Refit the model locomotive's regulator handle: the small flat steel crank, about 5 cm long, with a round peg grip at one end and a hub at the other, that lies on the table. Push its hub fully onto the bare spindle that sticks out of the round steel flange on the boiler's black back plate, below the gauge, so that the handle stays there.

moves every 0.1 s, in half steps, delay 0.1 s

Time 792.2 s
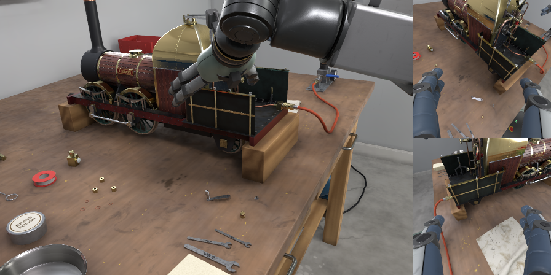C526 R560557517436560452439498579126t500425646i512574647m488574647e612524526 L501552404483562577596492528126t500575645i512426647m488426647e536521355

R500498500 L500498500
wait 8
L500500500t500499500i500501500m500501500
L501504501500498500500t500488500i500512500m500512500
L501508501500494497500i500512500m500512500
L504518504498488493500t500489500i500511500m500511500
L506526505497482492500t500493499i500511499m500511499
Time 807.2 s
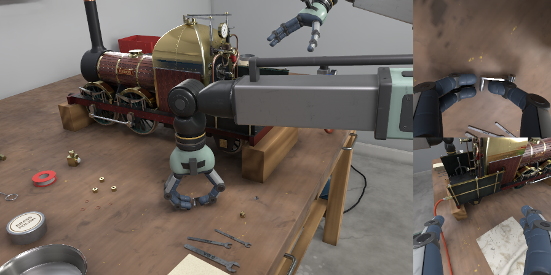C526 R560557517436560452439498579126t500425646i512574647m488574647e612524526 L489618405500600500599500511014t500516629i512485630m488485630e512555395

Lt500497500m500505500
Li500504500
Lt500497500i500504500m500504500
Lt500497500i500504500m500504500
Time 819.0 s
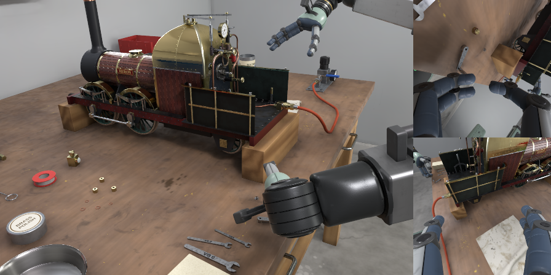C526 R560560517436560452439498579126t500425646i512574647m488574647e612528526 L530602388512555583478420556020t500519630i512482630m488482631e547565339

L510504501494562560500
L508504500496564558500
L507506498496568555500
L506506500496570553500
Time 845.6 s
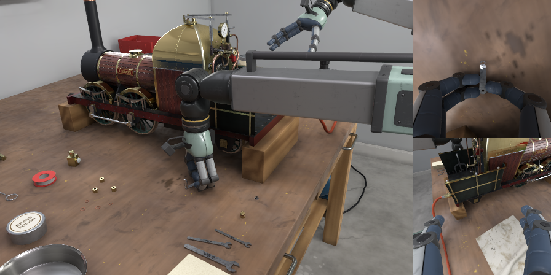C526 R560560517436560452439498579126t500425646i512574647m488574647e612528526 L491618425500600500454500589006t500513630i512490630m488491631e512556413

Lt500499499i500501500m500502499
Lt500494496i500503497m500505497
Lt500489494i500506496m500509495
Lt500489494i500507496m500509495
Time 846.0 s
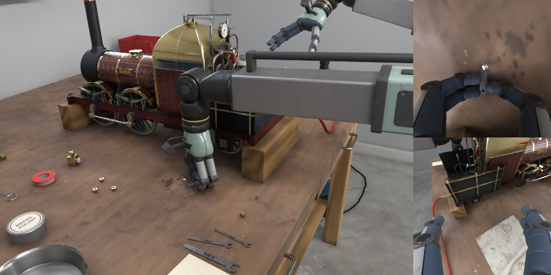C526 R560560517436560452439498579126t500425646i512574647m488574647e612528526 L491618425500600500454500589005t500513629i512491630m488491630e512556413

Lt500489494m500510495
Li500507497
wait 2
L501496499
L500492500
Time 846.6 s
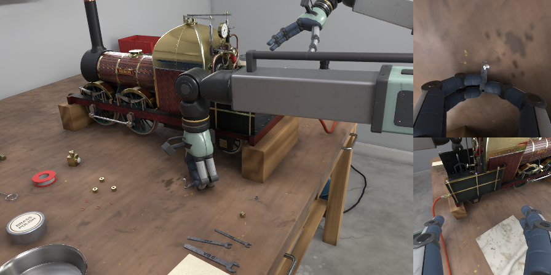C526 R560560517436560452439498579126t500425646i512574647m488574647e612528526 L491618425500600500454500589004t500512629i512492629m488491631e512556413

L500482500
L500474500
L501462499
L501454499
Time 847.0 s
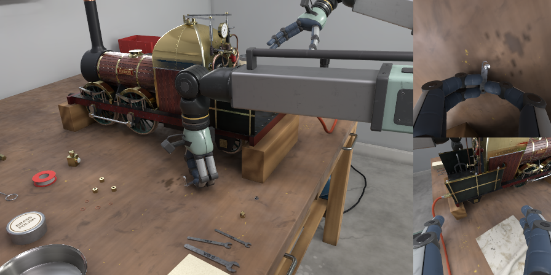C526 R560560517436560452439498579126t500425646i512574647m488574647e612528526 L491616425500600500454500589003t500512629i512492630m488491631e512554413

L500448500
L500448500
L500462500
hold
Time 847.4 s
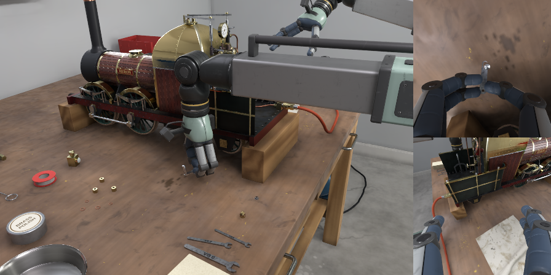C526 R560560517436560452439498579126t500425646i512574647m488574647e612528526 L491607425500600500454500589003t500512629i512492630m488491631e513546413

hold
L499496499
hold
hold
L499490499505504507500
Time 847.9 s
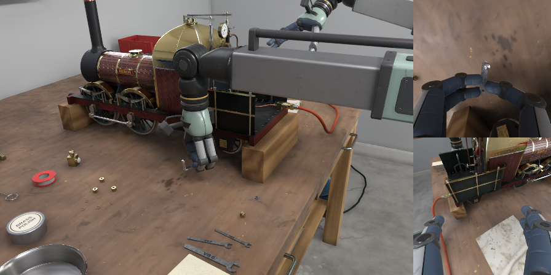C526 R560560517436560452439498579126t500425646i512574647m488574647e612528526 L491606425500600500454500589003t500512629i512492630m488491631e512545413

L497480500509506514500
L494468500517510523500
L492458500520512532500
L490452502523514537500
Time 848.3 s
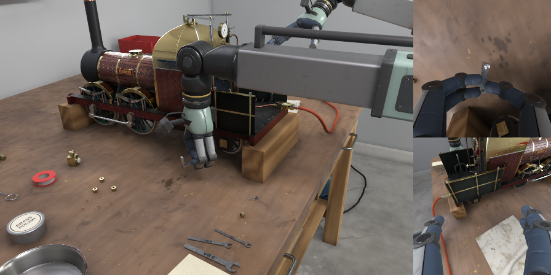C526 R560560517436560452439498579126t500425646i512574647m488574647e612528526 L490603425492599506458491590003t500512629i512492630m488491631e518542408

L489448501525514538500t500489493i500505498m500511494
L489448501526514540500
L489448501526514540500
L489448501525514541500
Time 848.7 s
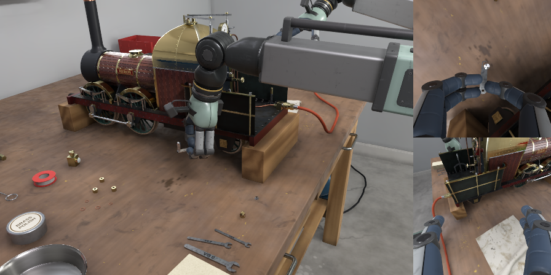C526 R560560517436560452439498579126t500425646i512574647m488574647e612528526 L488595426474595519468473591003t500512629i512492630m488491631e526539402

L490446502523514540500
L492446500523512540500
L492446500525512538500
L490444499526514540500
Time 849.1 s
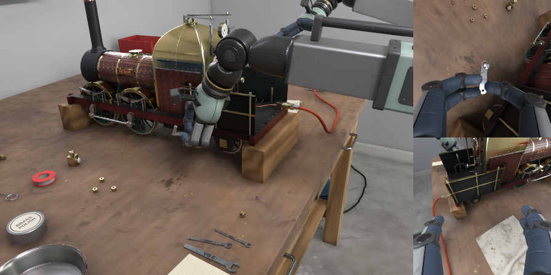C526 R560560517436560452439498579126t500425646i512574647m488574647e612528526 L485586426455582535484454588003t500512629i512492630m488491631e535538394

L492444500525514541500
L492442500525512541500
L493442502523510540500
L493440502522510541500
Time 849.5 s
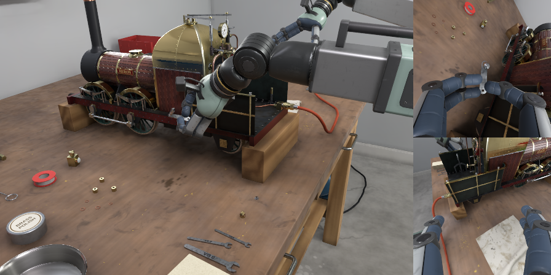C526 R560560517436560452439498579126t500425646i512574647m488574647e612528526 L483577427441564550504440580003t500512629i512492630m488491631e542540386

L495438506523508543500
L496436507522506544500
L499436513519502544500
L504438517516496544500
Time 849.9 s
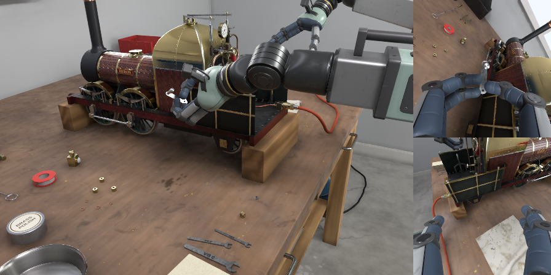C526 R560560517436560452439498579126t500425646i512574647m488574647e612528526 L482566428431541560523434571003t500512629i512492630m488491631e547542382

L508438524514490545500
L517440529511484545500
L524442533509480543500
L533450532508478542500
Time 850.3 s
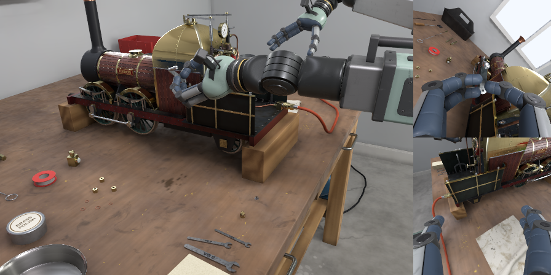C526 R560560517436560452439498579126t500425646i512574647m488574647e612528526 L483553433420513558538437567003t500512629i512492630m488491631e556546387

L540456533508476542500
L550460534506474541500
L563466538505472539500
L580470543502468537500
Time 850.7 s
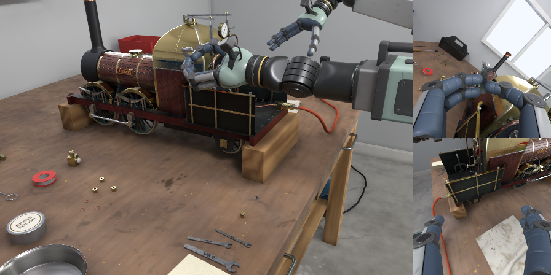C526 R560560517436560452439498579126t500425646i512574647m488574647e612528526 L490546438412491547543444571003t500512629i512492630m488491631e565551396

L597478548499466531500
L609492553494466519500
L615512558486470506500
L608536560480478493500
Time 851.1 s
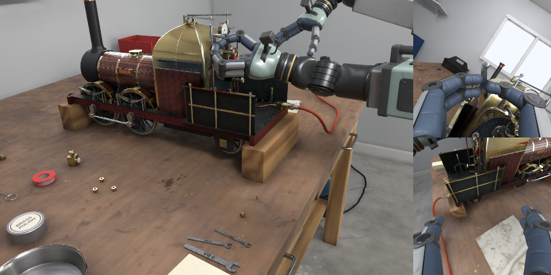C526 R560560517436560452439498579126t500425646i512574647m488574647e612528526 L504542445408477532539451578003t500512629i512492630m488491631e577554407

L595556559475488486500
L567558548477496484500
L541548532482502487500
L518528516
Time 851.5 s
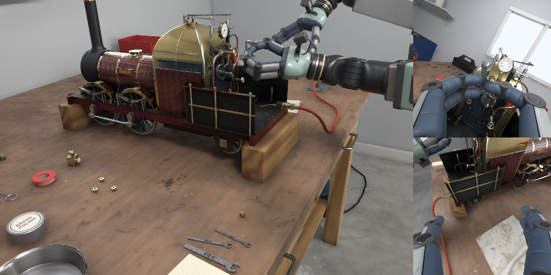C526 R560560517436560452439498579126t500425646i512574647m488574647e612528526 L521551455404487525529461587003t500512629i512492630m488491631e592557418

hold
L501504501499502499500
hold
hold
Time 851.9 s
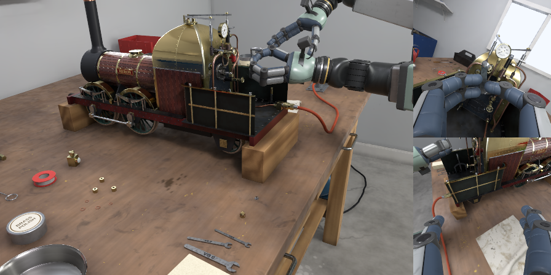C526 R560560517436560452439498579126t500425646i512574647m488574647e612528526 L523554457404490527529462588003t500512629i512492630m488491631e593557418

L499498499
hold
L497498500m500511493
L492506506501504501500
L482516516503510503500
L470530530506518503500
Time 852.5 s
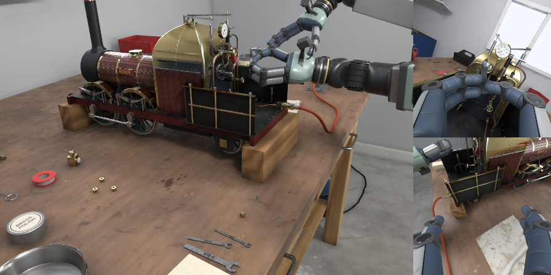C526 R560560517436560452439498579126t500425646i512574647m488574647e612528526 L523555457404490528529462588003t500512629i512492630m488491631e593558418

L461538540507524504500
L462536539510530504500
L470530533509534502500
L478516518506530500500
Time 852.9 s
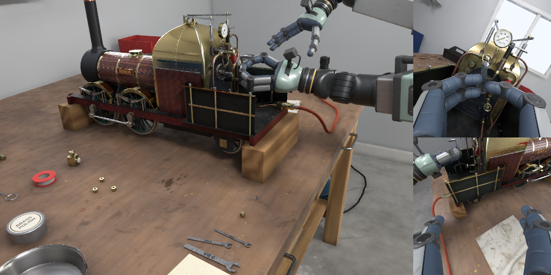C526 R560560517436560452439498579126t500425646i512574647m488574647e612528526 L517560463409486539541460582003t500512629i512492630m488491631e586564419

L485508505501522499500
L490502499
L494500497
L497498497500502500500
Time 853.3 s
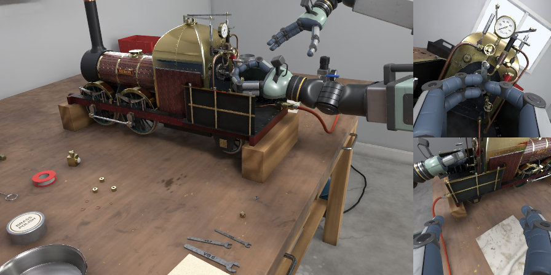C526 R560560517436560452439498579126t500425646i512574647m488574647e612528526 L514562466415485551552458574003t500512629i512492630m488491631e581566415

hold
hold
hold
L497498503501498501500
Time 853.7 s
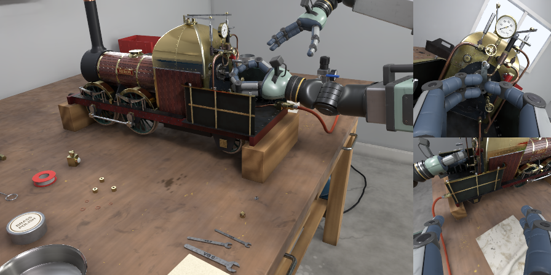C526 R560560517436560452439498579126t500425646i512574647m488574647e612528526 L514562466416485552553458574003t500512629i512492630m488491631e580566415

L493498505501496501500
L492498506
L490498505
L490498505
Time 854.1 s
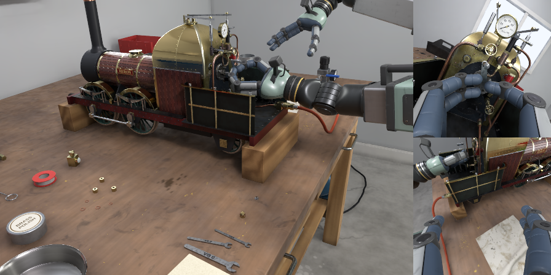C526 R560560517436560452439498579126t500425646i512574647m488574647e612528526 L513562466415484550552458575003t500512629i512492630m488491631e580566416

L490498505
L492498503
hold
hold
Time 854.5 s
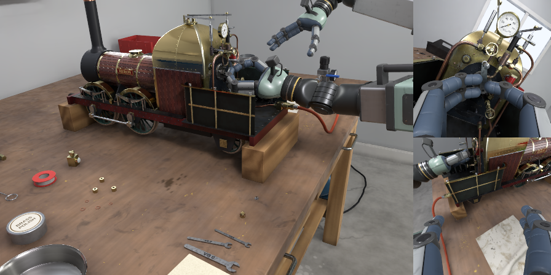C526 R560560517436560452439498579126t500425646i512574647m488574647e612528526 L511562467415484550552458575003t500512629i512492630m488491631e578566417

hold
L497496500498496496500
L497494503497494492500
L496494504495494490500
L494494503497496492500
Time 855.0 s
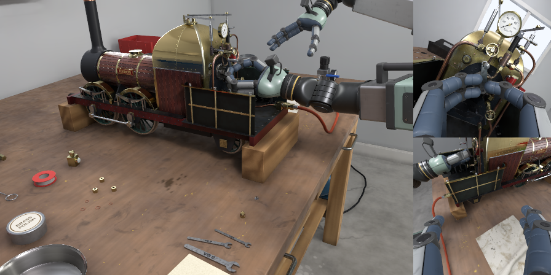C526 R560560517436560452439498579126t500425646i512574647m488574647e612528526 L511562468413487548549457576003t500512629i512492630m488491631e579565418

L494496503497498494500
hold
L496496502498498496500
L496496502498498496500
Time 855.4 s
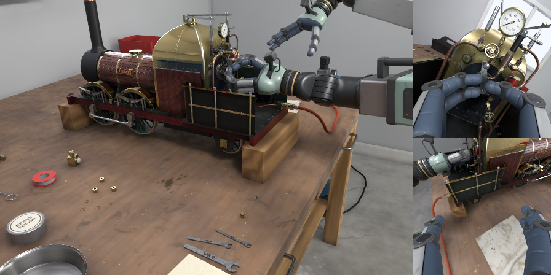C526 R560560517436560452439498579126t500425646i512574647m488574647e612528526 L510562468412491547546457577004t500512629i512492630m488491631e578563419

L496496502497498494500
hold
L496496502499500499500
L496496502503504503500
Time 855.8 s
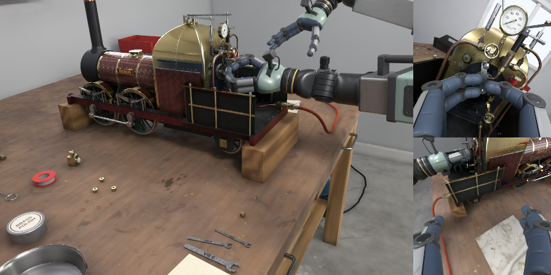C526 R560560517436560452439498579126t500425646i512574647m488574647e612528526 L510562468412494547545457579004t500512629i512492630m488491631e578562419

L496498502503506506500
L496498502505506507500
hold
hold
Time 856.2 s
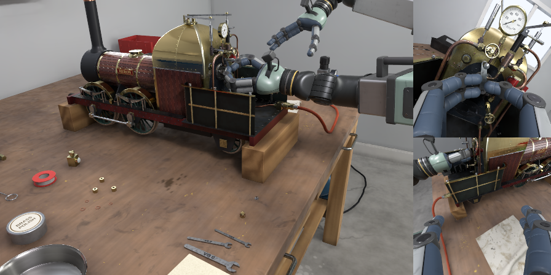C526 R560560517436560452439498579126t500425646i512574647m488574647e612528526 L510562468413491549548457577004t500512629i512492630m488490631e577564419

hold
hold
L496498502503500503500
L494498503503500506500
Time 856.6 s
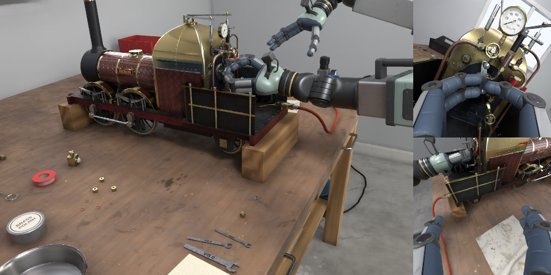C526 R560560517436560452439498579126t500425646i512574647m488574647e612528526 L510562468414490549549457576004t500512629i512492630m488490631e577564419

L490498505505500507500
L489498506503502508500
L486498506503502506500
L482498508
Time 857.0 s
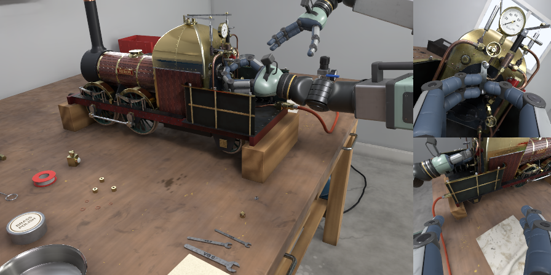C526 R561560517436559452439498579126t500425646i512574647m488574647e612528526 L509562469415485550551458575004t500512629i512491630m488490630e576566419

L482498508501500501500
L485498508
L494498503i500508496m500510496
L501498499
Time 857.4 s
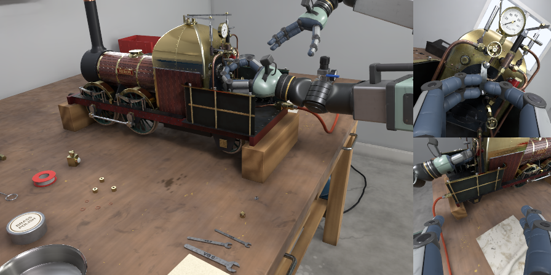C526 R561560517436559452439498579126t500425646i512574647m488574647e612528526 L509562469415484550551457575004t500512628i512492630m488490629e575567419

L501498499
L501498499
hold
hold
L501498499
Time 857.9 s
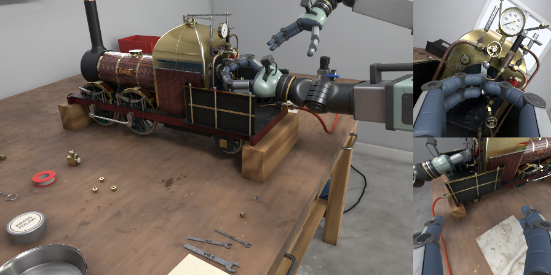C526 R560560517436560452439498579126t500425646i512574647m488574647e612528526 L509562469415484550551457575004t500512629i512492630m488490630e576566419

hold
L503498497
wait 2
Lt500495497i500504498m500506498
Lt500500499i500501500m500501500
Lt500502500i500498500m500498500
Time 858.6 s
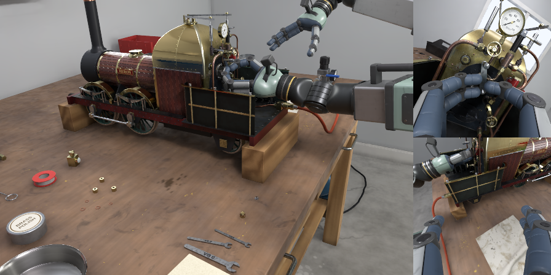C526 R560560517436560452439498579126t500425646i512574647m488574647e612528526 L509562469415484550551457575004t500512629i512492630m488490631e576567419

Lt500504500i500496500m500496500
Lt500508500i500490500m500492499
Lt500506500i500492500
hold
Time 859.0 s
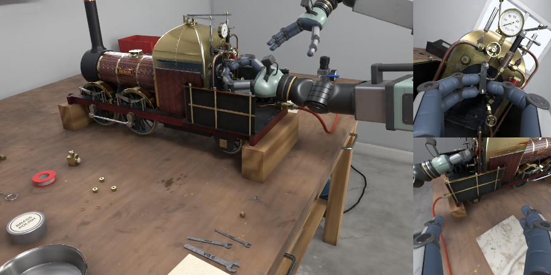C526 R560560517436560452439498579126t500425646i512574647m488574647e612528526 L509562469415484550551457575017t500519629i512484630m488484630e576566419

Lm500498500
hold
Lt500499500
L503498497t500499500
L508498494
L519498488
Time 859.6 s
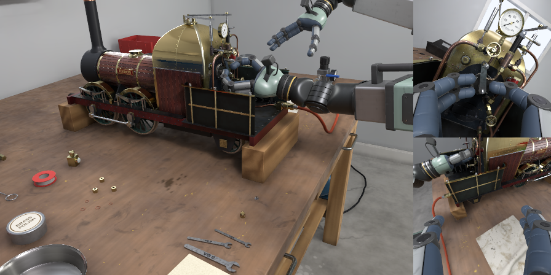C526 R560560517436560452439498579126t500425646i512574647m488574647e612528526 L510562468415484550551457575020t500519629i512482630m488482630e576566419

L534498480
L548496471501498501500
L558494466503494503500
L558488466507488507500
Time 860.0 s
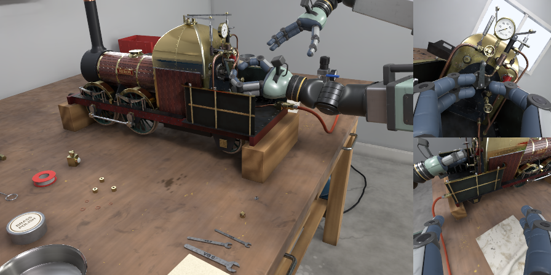C526 R560560517436560452439498579126t500425646i512574647m488574647e612528526 L516562465414484549551457575019t500519629i512482630m488482630e581566416

L554484470509482511500
L547478475512478514500
L546472476512474514500
L540470480512476511500
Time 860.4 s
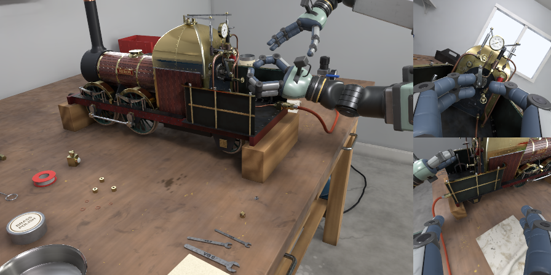C526 R560560517436560452439498579126t500425646i512574647m488574647e612528526 L524559460411476539546456577019t500519629i512482630m488482630e590567414

L532474483509480508500
L518482489
L508490494
hold
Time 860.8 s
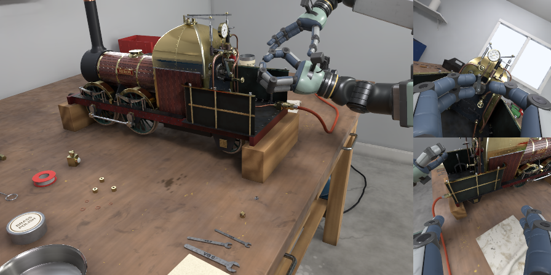C526 R560560517436560452439498579126t500425646i512574647m488574647e612528526 L529555457409471528540454580019t500519629i512482630m488482630e596567418

L501498499500498500500
hold
L499498499
hold
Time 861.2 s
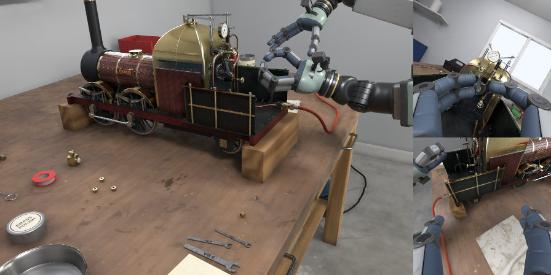C526 R560560517436560452439498579126t500425646i512574647m488574647e612528526 L530555457409470528539454580019t500519629i512482630m488482630e596567418

L499498499
hold
hold
hold
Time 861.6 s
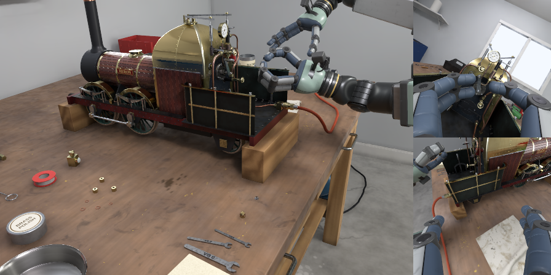C526 R560560517436560452439498579126t500425646i512574647m488574647e612528526 L530555457409470528539454580019t500519629i512482630m488482630e596567418

hold
hold
hold
hold
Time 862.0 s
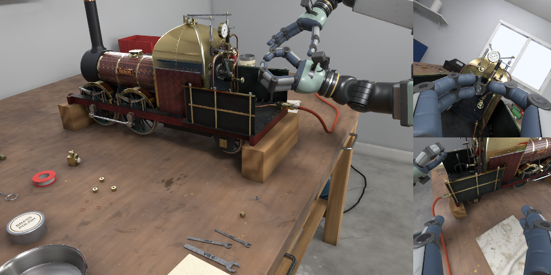C526 R560560517436560452439498579126t500425646i512574647m488574647e612528526 L530555457409470528539454580019t500519629i512482630m488482630e596567418

done
